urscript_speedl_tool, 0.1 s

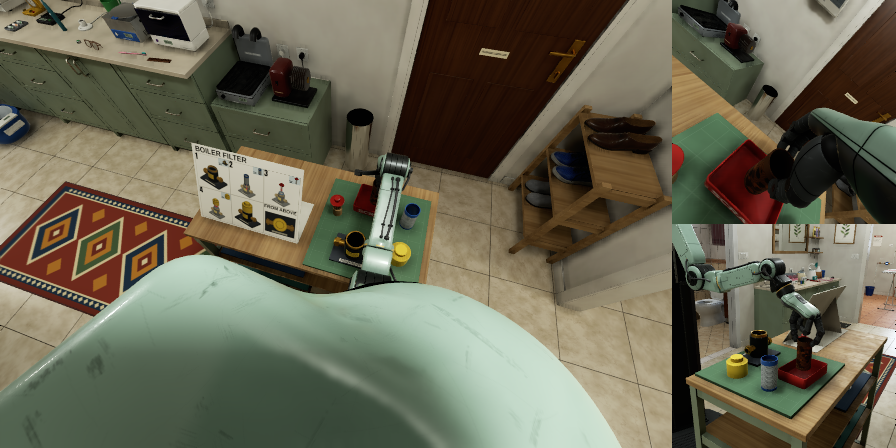R 164 783 609, 0 100 0, 20 0 98, 46, tips 19 25 148, 31 90 150, 8 90 150, -13 51 68. Camera 1800, 0 87 49, 100 0 0

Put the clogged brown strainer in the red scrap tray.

speedl(in_tool([-0.006, -0.006, 0.091, 0.00, 0.00, 0.00]), a=5)
rq_move(186)
set_thumb([0.000, 0.000, 0.000])
set_index([0.000, 0.000, 0.000])
set_middle([0.000, 0.000, 0.000])
set_ring([0.000, 0.000, 0.000])
